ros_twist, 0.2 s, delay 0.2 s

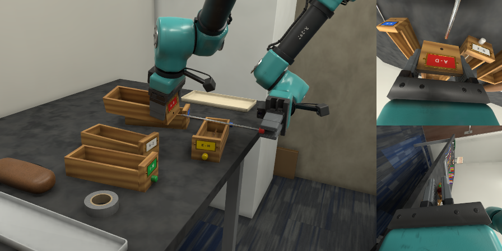R 509 -10 878, -26 93 -27, -9 25 96, 12. L 759 79 895, 30 -17 -94, -28 92 -26, 70. Camera 164 651 1163, 62 -69 -36, -74 -68 3

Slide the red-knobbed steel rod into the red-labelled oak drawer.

right_twist: {linear: {x: 0.008, y: 0.002, z: 0.000}, angular: {x: 0.00, y: 0.00, z: 0.00}}
right_gripper: {position: 0.001}
left_twist: {linear: {x: 0.000, y: 0.000, z: 0.000}, angular: {x: 0.00, y: 0.00, z: 0.00}}
left_gripper: {position: 0.060}
